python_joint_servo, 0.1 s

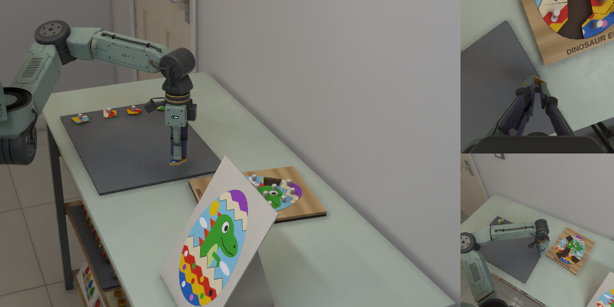R joints -65 108 82 116 -110 -89 -23, 649 29 905, -1 0 -100, -49 -87 0, 9. Torso joints 611. Base. Camera 126 -1505 1766, 35 81 -47, 92 -39 2
arm.servo_j([-1.128, 1.893, 1.439, 2.019, -1.921, -1.552, -0.401])
arm.gripper.move(0.009)
torso.move(0.611)
base.move(0.000, 0.000, 0.000)

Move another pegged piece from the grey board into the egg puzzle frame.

arm.servo_j([-0.972, 1.888, 1.460, 1.946, -1.903, -1.555, -0.551])
arm.gripper.move(0.000)
